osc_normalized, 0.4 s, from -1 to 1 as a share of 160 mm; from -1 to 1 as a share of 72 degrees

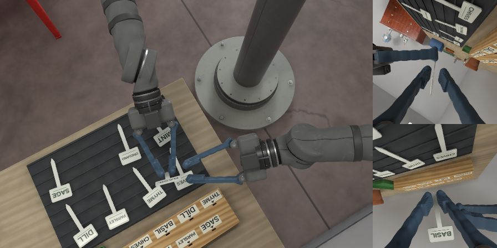R 688 91 109, 51 70 -49, -81 59 0, 9. L 657 142 145, 75 -63 -22, 56 77 -31, 17. Camera 740 194 895, -21 -17 -96, -63 78 0

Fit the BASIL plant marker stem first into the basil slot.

[0.000, 0.000, 0.000, 0.000, 0.000, 0.000, 0.89, 0.070, -0.056, 0.006, 0.000, 0.000, 0.000, 0.73]
